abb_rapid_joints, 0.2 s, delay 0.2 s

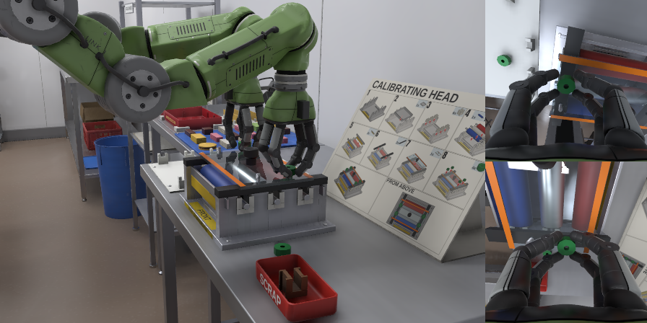R joints -9 5 31 76 122 146 126, 517 -125 116, 0 1 -100, 100 9 0, 10, tips 19 -12 145, 18 13 146, -18 12 145, -18 -12 145. L joints -13 -8 69 37 137 123 -111, 519 95 116, -1 0 -100, 15 -99 0, 21, tips 18 18 147, 18 -19 147, -18 -18 146, -18 18 146. Torso joints 847. Base. Camera 98 -925 381, 36 89 -27, 93 -38 0
T_ROB_R: MoveAbsJ [-9.2,5.4,30.6,75.8,122.2,145.7,125.9], vmax, fine, tool0;
T_ROB_R: g_MoveTo 9.6;
T_ROB_R: Set_thumb [19.0,-12.3,145.4];
T_ROB_R: Set_index [18.4,13.3,145.8];
T_ROB_R: Set_middle [-18.4,12.4,145.1];
T_ROB_R: Set_ring [-18.4,-11.7,145.1];
T_ROB_L: MoveAbsJ [-13.0,-7.7,69.3,37.5,137.5,123.2,-111.0], vmax, fine, tool0;
T_ROB_L: g_MoveTo 21.0;
T_ROB_L: Set_thumb [18.3,18.4,146.5];
T_ROB_L: Set_index [18.4,-18.7,146.5];
T_ROB_L: Set_middle [-18.4,-18.4,146.3];
T_ROB_L: Set_ring [-18.4,18.4,146.0];
Set_torso [847.5];
Set_base [0.0,0.0,0.0];

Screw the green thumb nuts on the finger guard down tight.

T_ROB_R: MoveAbsJ [-9.4,1.4,39.4,68.7,125.2,141.3,76.8], vmax, fine, tool0;
T_ROB_R: g_MoveTo 20.4;
T_ROB_R: Set_thumb [18.9,-18.4,146.5];
T_ROB_R: Set_index [18.4,17.5,146.8];
T_ROB_R: Set_middle [-18.4,18.5,146.3];
T_ROB_R: Set_ring [-18.4,-16.9,146.7];
T_ROB_L: MoveAbsJ [-13.0,-5.6,61.7,45.9,134.6,127.7,-60.8], vmax, fine, tool0;
T_ROB_L: g_MoveTo 20.9;
T_ROB_L: Set_thumb [18.3,18.8,146.6];
T_ROB_L: Set_index [18.4,-18.9,146.5];
T_ROB_L: Set_middle [-18.4,-18.1,146.3];
T_ROB_L: Set_ring [-18.4,18.6,146.0];
Set_base [0.0,0.1,0.0];
